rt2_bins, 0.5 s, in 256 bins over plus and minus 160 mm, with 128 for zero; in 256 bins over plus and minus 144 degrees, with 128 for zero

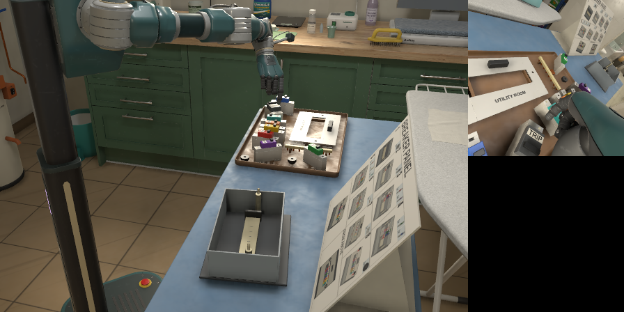R 609 -8 101, 0 1 -100, -18 -98 0, 46, tips 15 5 125, 15 88 126, 6 44 75, -10 40 66, -22 39 59. Base. Camera -200 -1265 695, 40 78 -48, 88 -47 -1

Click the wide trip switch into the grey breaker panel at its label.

0 129 128 114 128 128 128 155 128 132 128 128 122 128 128 128 128 128 128 128 128 128 128 128 128 128
